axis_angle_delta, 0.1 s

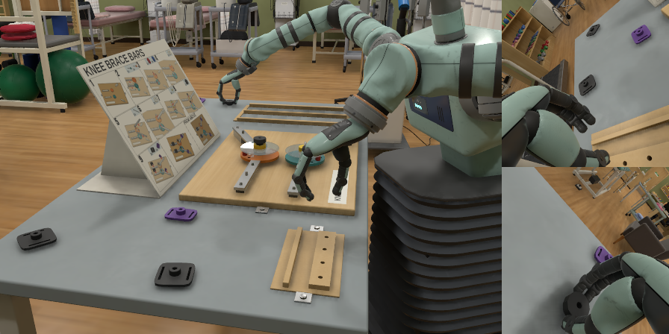R 504 -641 15, 1 0 -100, 91 -41 1, 24, tips 13 19 104, 20 56 105, 5 56 105. L 521 359 124, 0 0 -100, -100 0 0, 31, tips 13 -18 104, 20 -61 105, 5 -62 105. Base. Camera 759 996 432, -18 -91 -37, -98 20 -1

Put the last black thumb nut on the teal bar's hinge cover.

right position: 0.0 0.0 0.3; gripper: 0.8; thumb: 0.1 1.1 -0.2; index: -0.1 -0.5 -0.1; middle: 0.0 -0.4 -0.2
left position: 0.0 0.0 0.0; gripper: 3.1; thumb: 0.0 -0.1 0.0; index: 0.0 0.1 0.0; middle: 0.0 0.0 0.0
base: 0.0 0.0 0.0
